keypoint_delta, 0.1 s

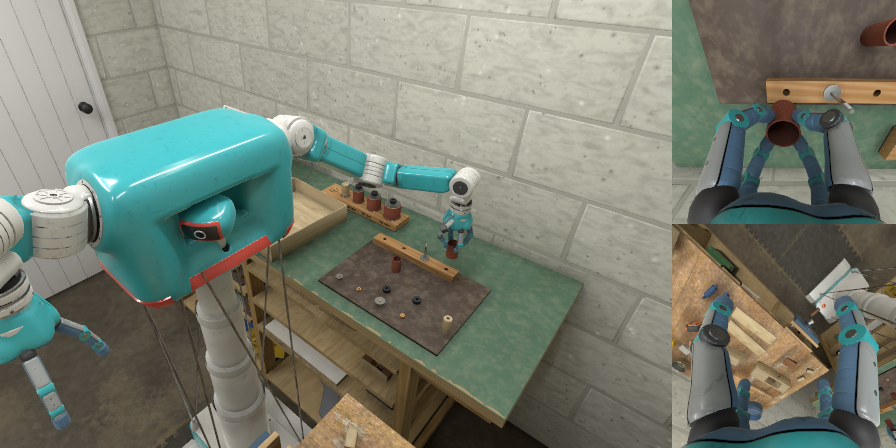R -369 447 302, -5 100 -7, 68 9 73, 126, tips 0 -73 123, 72 0 123, 0 72 123, -72 0 123. L 350 772 985, 1 100 0, -100 1 -6, 30, tips 0 21 123, 22 0 123, 0 -22 123, -21 0 122. Base. Camera 901, -1 58 82, 100 1 0

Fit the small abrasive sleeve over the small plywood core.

R500500500 L474490546514500502484501500t500485492i478500489m501522489r520500490 B500500500
